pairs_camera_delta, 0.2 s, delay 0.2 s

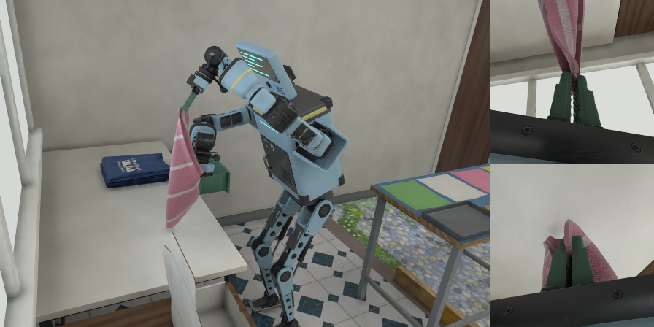R -205 105 1657, -19 94 29, 82 31 -47, 3. L -216 -203 1427, -55 83 12, 10 21 -97, 5. Base. Camera 1769, 6 -91 -40

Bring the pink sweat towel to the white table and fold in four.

R: position x=-3 y=-30 z=+31 rotation rx=+6.8 ry=-3.0 rz=-5.2 grip=-2 | L: position x=+10 y=+19 z=-7 rotation rx=-3.2 ry=+5.8 rz=+0.3 grip=+2 | base forward=+0 left=+0 turn_left=+0.0
